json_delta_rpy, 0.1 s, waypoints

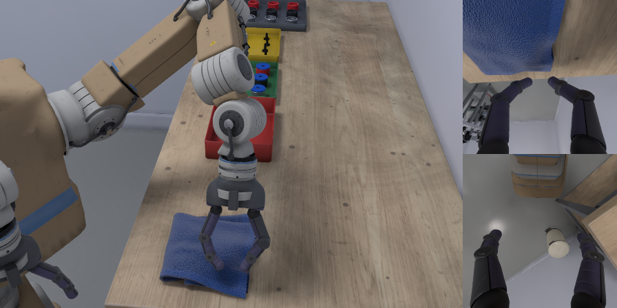R 283 22 968, 0 0 -100, 0 100 0, 126, tips 0 -74 146, 0 74 147. L 385 326 959, 25 -27 -93, 73 68 0, 26, tips 0 22 146, 0 -21 147. Camera 851 -51 1603, -63 51 -58, 63 78 0

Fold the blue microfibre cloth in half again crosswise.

{"right": {"position": {"x": 0.3, "y": 0.7, "z": -0.1}, "rotation": {"roll": 0.1, "pitch": -0.1, "yaw": 0.0}}, "left": {"position": {"x": -0.5, "y": -0.8, "z": -2.1}, "rotation": {"roll": 0.5, "pitch": 0.5, "yaw": 0.6}, "index": {"index_x": 0.0, "index_y": 0.1, "index_z": 0.0}}}
